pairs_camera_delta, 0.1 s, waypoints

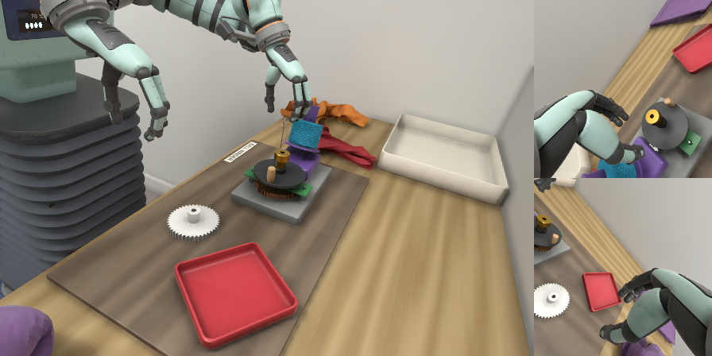R -160 -67 399, -12 85 52, 89 32 -32, 47, tips 13 10 105, 18 69 105, 4 69 105. L 29 -123 606, -12 84 53, -77 -41 49, 40, tips 13 -13 104, 18 -65 105, 4 -65 105. Base. Camera 1141, 11 -85 -52

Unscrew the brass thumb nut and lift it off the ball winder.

R: position x=+0 y=+0 z=+0 thumb thumb_x=+0 thumb_y=+0 thumb_z=+0 index index_x=+0 index_y=+1 index_z=+0 middle middle_x=+0 middle_y=+1 middle_z=+0 | L: position x=-1 y=+21 z=-13 rotation rx=-0.4 ry=-0.2 rz=-0.4 grip=-1 thumb thumb_x=+0 thumb_y=-1 thumb_z=+0 index index_x=+0 index_y=-1 index_z=+0 middle middle_x=+0 middle_y=+0 middle_z=+1 | base forward=+0 left=+0 turn_left=+0.0
